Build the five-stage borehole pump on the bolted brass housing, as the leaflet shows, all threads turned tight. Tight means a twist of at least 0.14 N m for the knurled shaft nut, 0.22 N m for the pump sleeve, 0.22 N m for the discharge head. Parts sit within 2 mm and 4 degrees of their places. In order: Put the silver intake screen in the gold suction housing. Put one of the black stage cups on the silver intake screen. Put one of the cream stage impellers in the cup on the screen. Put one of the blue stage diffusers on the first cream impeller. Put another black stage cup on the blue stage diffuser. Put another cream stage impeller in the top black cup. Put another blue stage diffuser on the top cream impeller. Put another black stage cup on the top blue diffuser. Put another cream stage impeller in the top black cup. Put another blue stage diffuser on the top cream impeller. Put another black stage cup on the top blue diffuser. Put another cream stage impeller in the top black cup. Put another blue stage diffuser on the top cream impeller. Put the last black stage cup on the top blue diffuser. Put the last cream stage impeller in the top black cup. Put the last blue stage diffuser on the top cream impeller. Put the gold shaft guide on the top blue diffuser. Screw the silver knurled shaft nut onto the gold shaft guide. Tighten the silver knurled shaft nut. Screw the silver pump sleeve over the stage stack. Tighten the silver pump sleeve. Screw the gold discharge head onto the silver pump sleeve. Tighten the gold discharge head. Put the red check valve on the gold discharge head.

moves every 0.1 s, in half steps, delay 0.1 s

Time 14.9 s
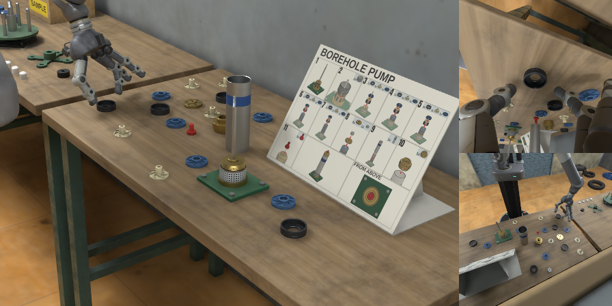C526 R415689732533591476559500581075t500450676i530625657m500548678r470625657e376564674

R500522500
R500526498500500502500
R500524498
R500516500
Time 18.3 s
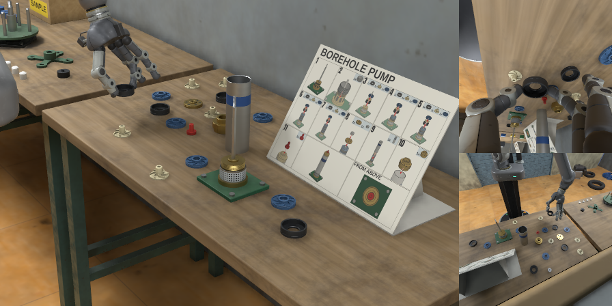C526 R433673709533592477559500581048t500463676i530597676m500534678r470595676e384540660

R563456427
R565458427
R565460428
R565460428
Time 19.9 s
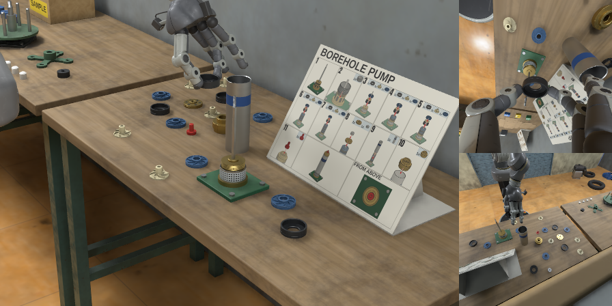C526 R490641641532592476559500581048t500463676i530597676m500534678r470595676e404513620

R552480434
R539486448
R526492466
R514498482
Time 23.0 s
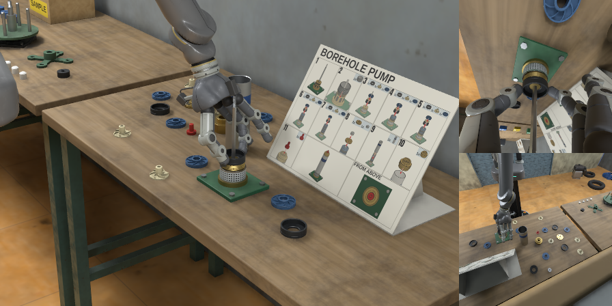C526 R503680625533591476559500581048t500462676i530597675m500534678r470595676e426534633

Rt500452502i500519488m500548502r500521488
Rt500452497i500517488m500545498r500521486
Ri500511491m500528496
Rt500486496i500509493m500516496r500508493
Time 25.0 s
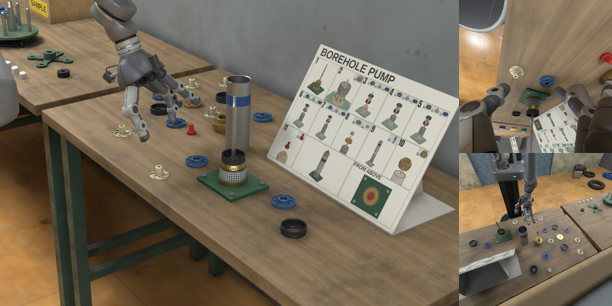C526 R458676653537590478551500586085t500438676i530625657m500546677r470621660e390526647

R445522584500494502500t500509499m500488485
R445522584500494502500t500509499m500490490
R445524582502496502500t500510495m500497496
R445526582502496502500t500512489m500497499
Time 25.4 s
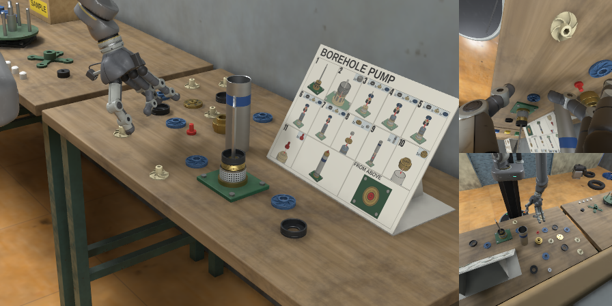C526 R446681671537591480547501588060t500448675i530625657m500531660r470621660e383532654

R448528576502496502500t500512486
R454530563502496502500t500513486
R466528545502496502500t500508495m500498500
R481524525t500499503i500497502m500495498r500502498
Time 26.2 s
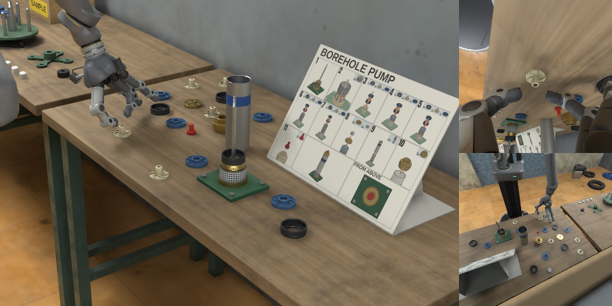C526 R433690689537591482544500590041t500464660i530625657m500529660r470623658e376542663

hold
Rt500503500
Rt500502500
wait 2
R500512500t500505500m500496501
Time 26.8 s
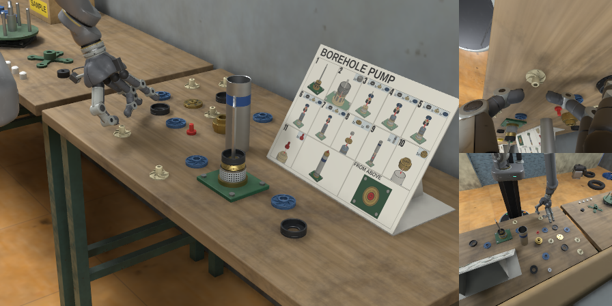C526 R433690689536591482544500590038t500468658i530625657m500529660r470625657e376542663

R500522500
R500528500m500495500
R500526500t500504500m500495500
R500516500m500495500
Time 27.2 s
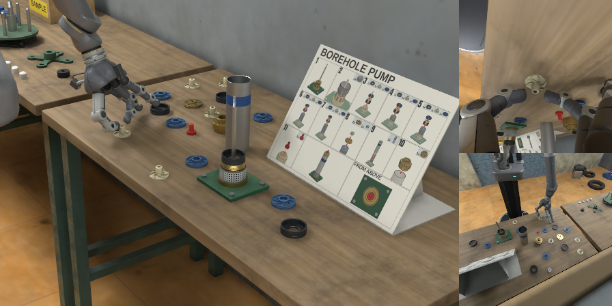C526 R433695689536591482544500590029t500472658i530625657m500525660r470625657e376545665

R500508500t500503500m500495500
R500504500t500504499m500495500
Rt500504499m500495500
Rt500504500m500495500
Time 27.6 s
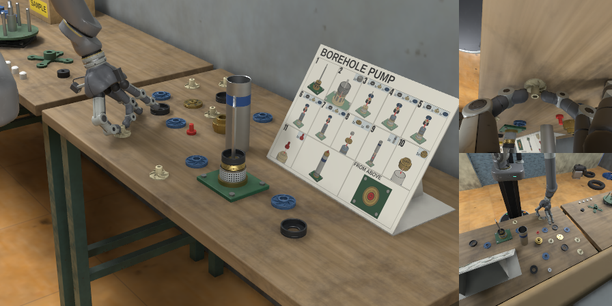C526 R433697689536591482544500590020t500476658i530625657m500519660r470625657e377547666

Rt500504500m500495500
Rt500504500m500495500
Rt500500499m500499499
Rt500501498i500497503m500496497r500497502
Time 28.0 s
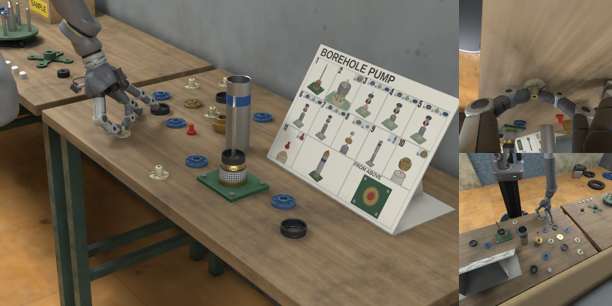C526 R433697689536591482544500590013t500479659i530625657m500515661r470625657e377547666

Rt500502497i500493506m500494496r500493506
R500498498t500503498i500493506r500493506
R501488496t500504499i500492506r500492506
R509476491i500492506m500495498r500492506
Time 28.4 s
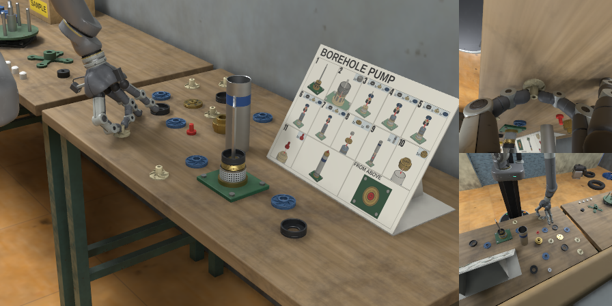C526 R433697689536591482544500590012t500479657i530619662m500514659r470618662e377547666

R523462477500502500500i500492506r500492506
R539450460498504500500i500492505r500492505
R551444449500506502500i500492505r500492505
R558444439500508502500i500492505r500492505
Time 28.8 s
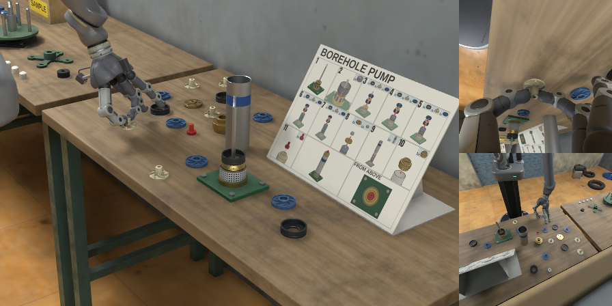C526 R439687682536591481546500589011t500479658i530609669m500514660r470608669e379540661

R560444437500510500500i500492505r500492505
R560446437500510500500i500492504r500492504
R558446436498512500500
R557444432498514500500
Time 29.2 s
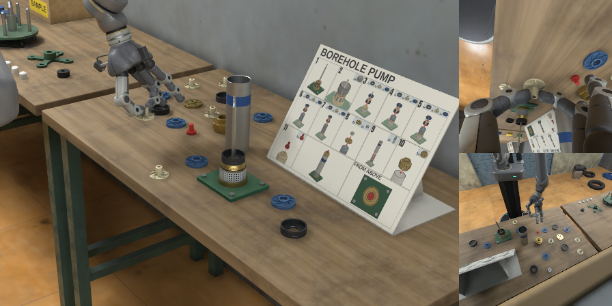C526 R453675668534592480552500585011t500479658i530600674m500514660r470599675e387529651

R556444434500514500500i500496502r500497501
R555446432500516500500
R557446434500518500500
R560448435498520500500
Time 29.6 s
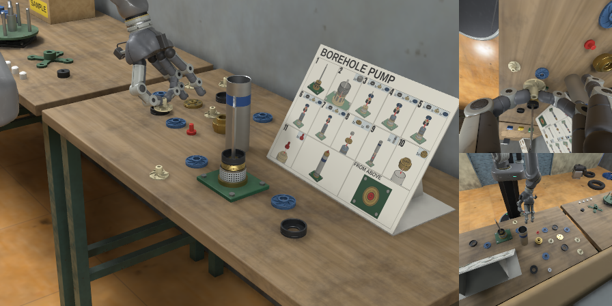C526 R465663653531592476562500579011t500479658i530595676m500514660r470595676e393521639

R562450437498520500500
R566452438498518500500
R570454440498516498500
R575456443498514498500
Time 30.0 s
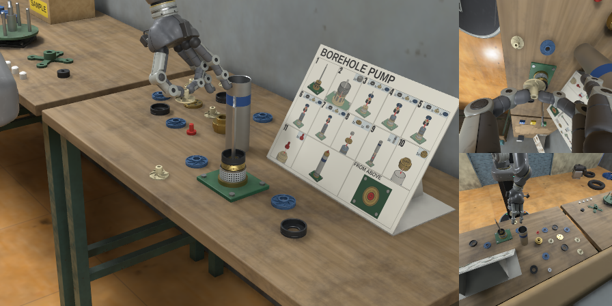C526 R479652639527592471572500569011t500479658i530595677m500514660r470595676e399516630

R576458447500512498500
R576458451500512498500
R571464456500510500500
R562472465498506500500
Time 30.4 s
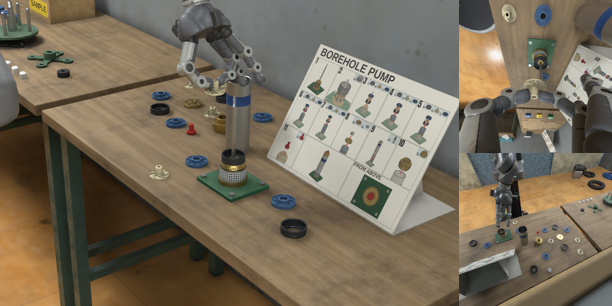C526 R496642628525592469579500562011t500479658i530595677m500514660r470595676e406516625

R543482478498504498500
R525490489500504498500
R512494496
R504498499
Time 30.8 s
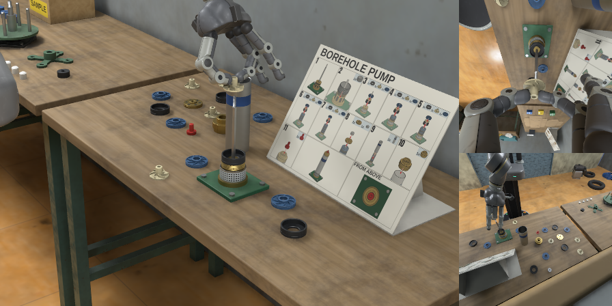C526 R504639623524592467581500559011t500479658i530595677m500514660r470595676e411517623

hold
hold
hold
R500508500500504500500
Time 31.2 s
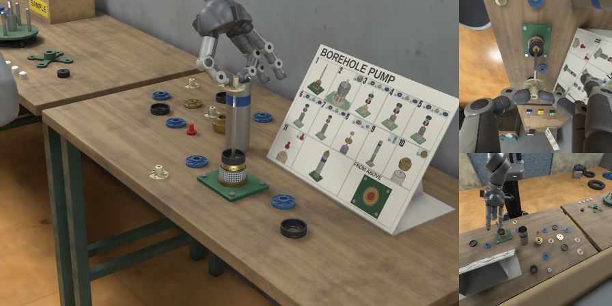C526 R505639623524591467581500559011t500479658i530595677m500514660r470595676e411518623

R502518500500506500500
R502524502500504500500
R500526502
R500526500
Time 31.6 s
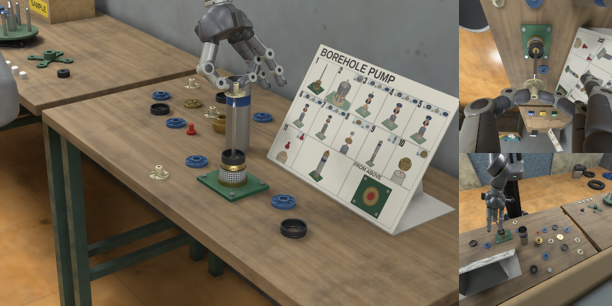C526 R505643624523591467582500557011t500479658i530595677m500514660r470595676e413519625

R500528498
R500528500
R500530500
R500534500
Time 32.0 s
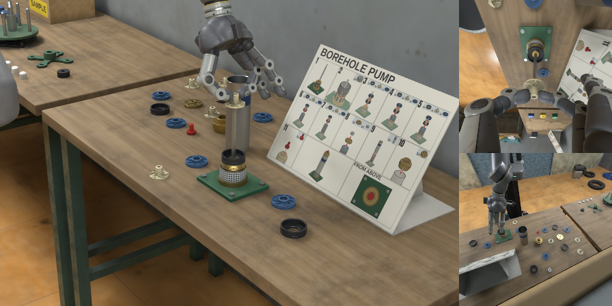C526 R505649624523591467583500556011t500479658i530595677m500514660r470595676e415522627

R500542500
R498558500
R500572500
R500580500
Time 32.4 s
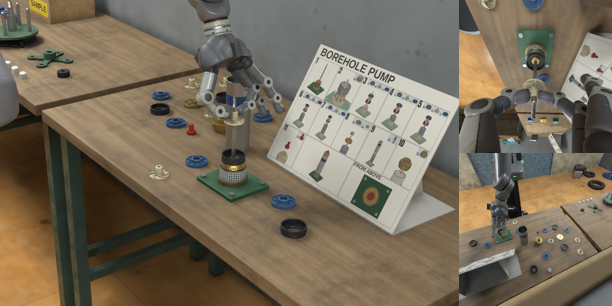C526 R505660624523591466583500557011t500479658i530595677m500514660r470595676e419527631

R500578500
R500564500
R500550500
R500534500
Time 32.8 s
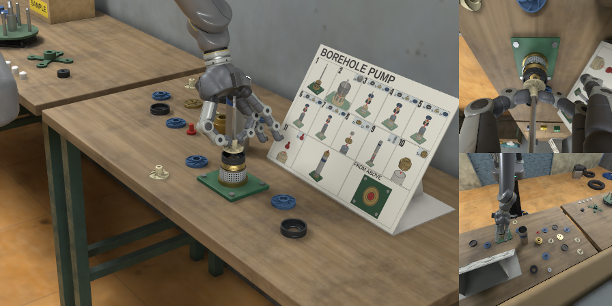C526 R505676624523591466583500556011t500479658i530595677m500514660r470595676e426537636

R500522498
R500510498
R500504500500502500500
hold
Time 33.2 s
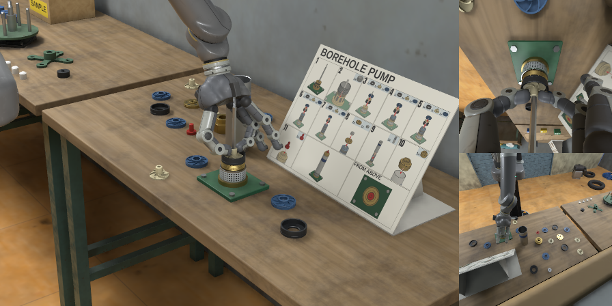C526 R505680624523591466583500556011t500479658i530595677m500514660r470595676e428540638

hold
hold
R500498498t500502499m500497499
Rt500499500m500499500
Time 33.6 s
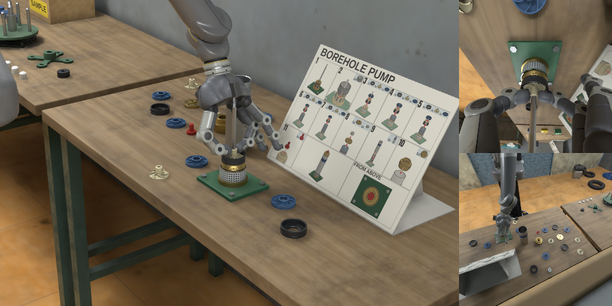C526 R505680624523591466583500556011t500479658i530595677m500514660r470595676e428540638

R500496500t500498500m500501500
R500494500t500497500m500503500
R498488500500498500500t500496500m500504500
R492478503498494498500t500493500i500509496m500510500r500508496
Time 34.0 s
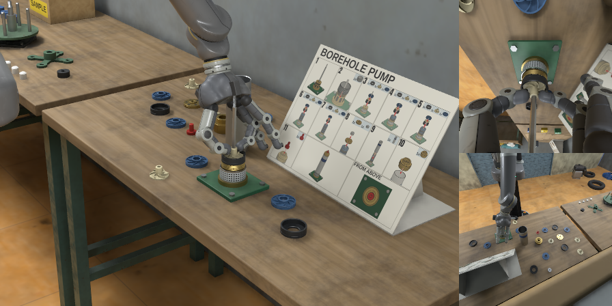C526 R505679624523591466583500556016t500477658i530595677m500516660r470595676e427540638

R473464510495488497500t500489501i500517491m500514500r500516491
R450456515493482495500t500492501i500521487r500517491
R428468518493474493500t500495500i500518487r500516490
R414490520493468493500i500512491r500514490
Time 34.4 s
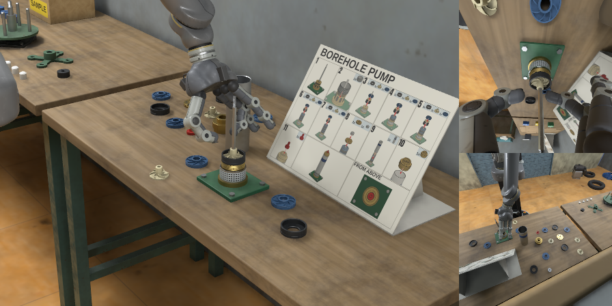C526 R497671626530589466576500565038t500468659i530612667m500529660r470611667e418533639

R416508522493464495500i500509493r500511491
R429520526496464499500
R450528533500464502500i500503497
R469536541501464504500
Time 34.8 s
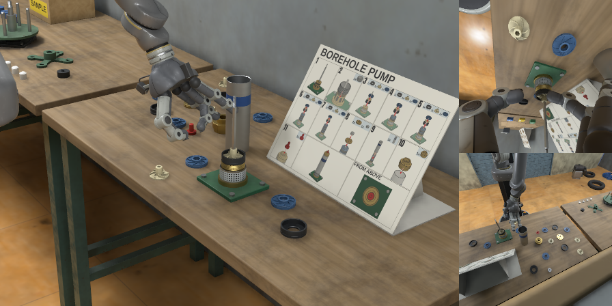C526 R480674632541587473555500583041t500467658i530624658m500530660r470623658e401530647

R489544550501464506500r500501499
R506550558503464508500i500504496
R520552554505470509500
R525550547503474510500i500505496
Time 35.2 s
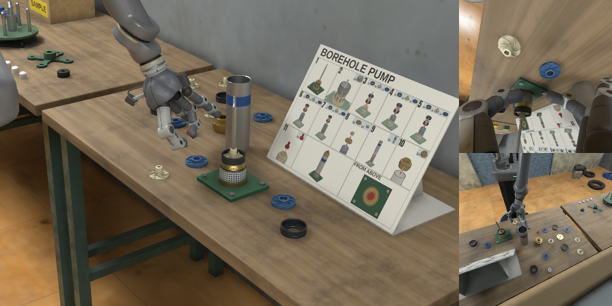C526 R479684643542590486530501595041t500467658i530621660m500531660r470624657e400535652

R520538532503482506500
R510526515503490504500
R503512506i500500499
hold
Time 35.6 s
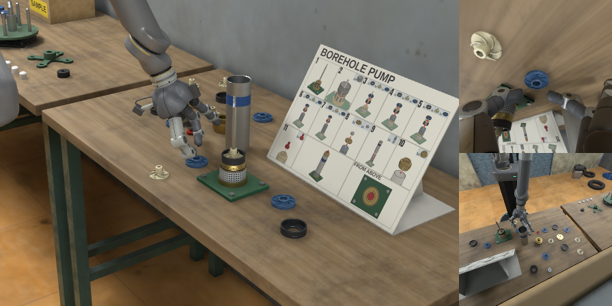C526 R482692649540591492519501598041t500467658i530625657m500531660r470624657e409540652

hold
Ri500501500
hold
hold
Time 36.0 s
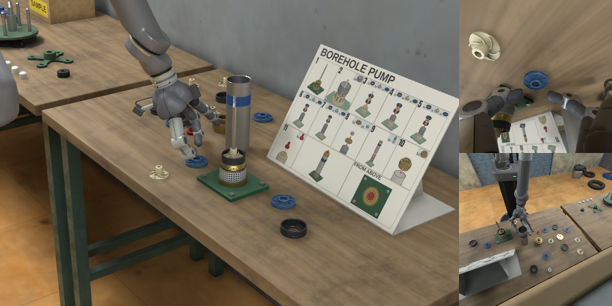C526 R482692650540591492519500598041t500467658i530626656m500531660r470624657e410541652

R500510500t500505500m500496500
R500520500t500506500m500495500
R500522500m500495500
R500520500t500504500m500495500
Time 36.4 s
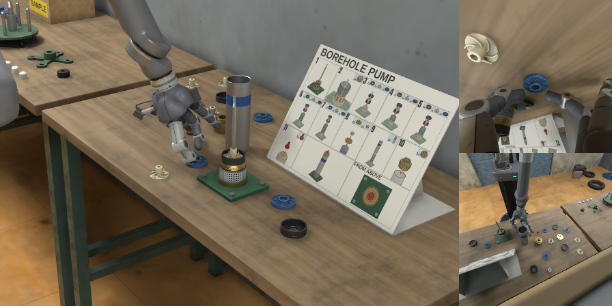C526 R482695649540592492519500598033t500471658i530624657m500527660r470624657e410543654

R500514502m500495500
R500508502t500503500m500495500
R500504500t500503500m500495500
Rt500503500m500495500
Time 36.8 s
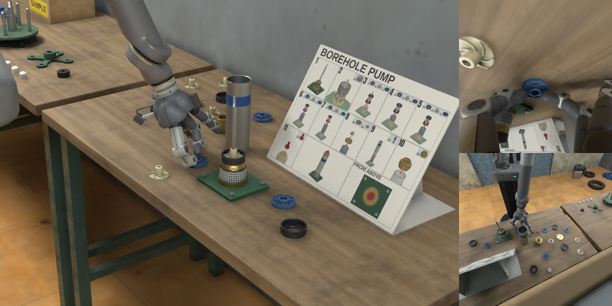C526 R482697650540591492519500598024t500474658i530624658m500521660r470624657e410546656

Rt500504500m500495500
Rt500504500m500495500
Rt500504500m500500499
Rt500504500m500501500
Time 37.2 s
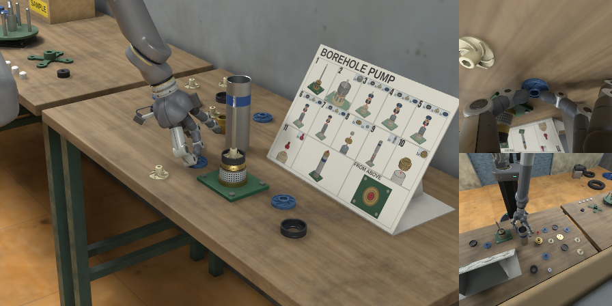C526 R482697650540591492519500598016t500478658i530624658m500517661r470624657e410546656

Rt500500499m500496498r500499501
Rt500501499i500496503m500492497r500494505
R500500500t500501498i500492507r500493506
R500490498i500489508m500492497r500492506
R499476494t500503498i500490508r500492506
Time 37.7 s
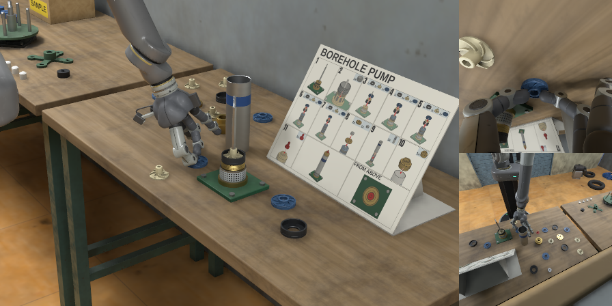C526 R482697650540592492519500598016t500477658i530619662m500517660r470619661e410546656

R496454488500502498500m500495498r500492506
R491434481500504498500t500503499i500494504m500497499r500492505
R490418473500504498500i500501499r500492505
R495410464497506496500i500504497r500496503
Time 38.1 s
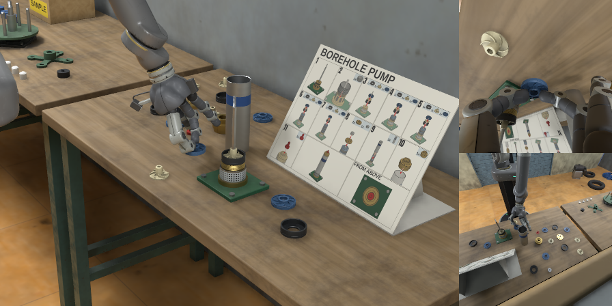C526 R481685647540591492521500598016t500477658i530609669m500516660r470609668e407537651

R497408464497508496500i500502498m500496498
R501410464498512498500i500498501m500495497r500498501
R507410465498516498500t500503498i500496502r500497502
R516408468498520498500t500504498i500493504m500494497r500496502
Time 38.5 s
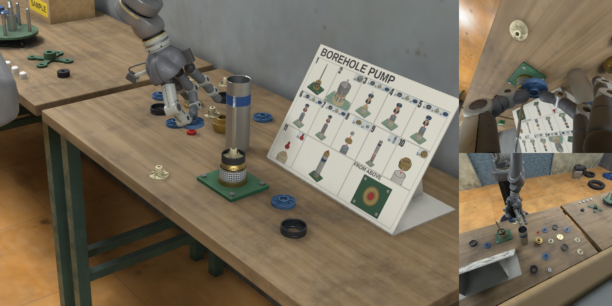C526 R481665639542590488528500596016t500477658i530611668m500516660r470606671e401521636

R526410470498526500500i500492505r500494503
R540416470500530500500i500492505
R558428468500530502500i500492504r500494503
R568444466501526504500r500495503
